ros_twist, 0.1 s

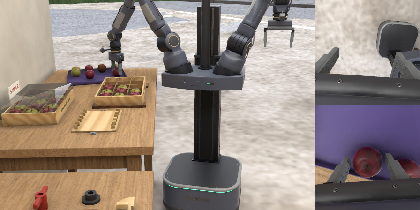R 64 -529 35, 0 0 -100, -65 -76 0, 68. L 252 400 251, 0 0 -100, 0 -100 0, 110. Base. Camera 2260 337 578, -92 -26 -31, -26 96 -3

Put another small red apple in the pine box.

right_twist: {linear: {x: 0.000, y: 0.000, z: 0.000}, angular: {x: 0.00, y: 0.00, z: 0.00}}
right_gripper: {position: 0.048}
left_twist: {linear: {x: 0.000, y: 0.000, z: 0.000}, angular: {x: 0.00, y: 0.00, z: 0.00}}
left_gripper: {position: 0.110}
cmd_vel: {linear: {x: 0.000, y: 0.000}, angular: {z: 0.00}}
